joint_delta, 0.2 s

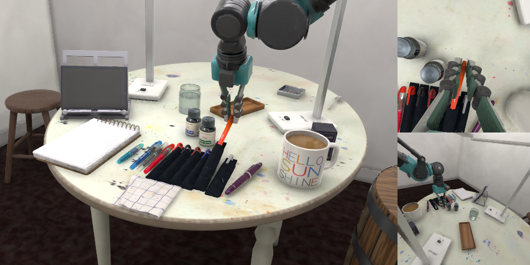R joints -85 24 133 -18 92 96, 336 518 84, 31 -6 -95, -18 -98 1, 9. Camera -484 475 432, 89 13 -44, 17 -98 5

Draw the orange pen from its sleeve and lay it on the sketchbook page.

R550497506533478454491
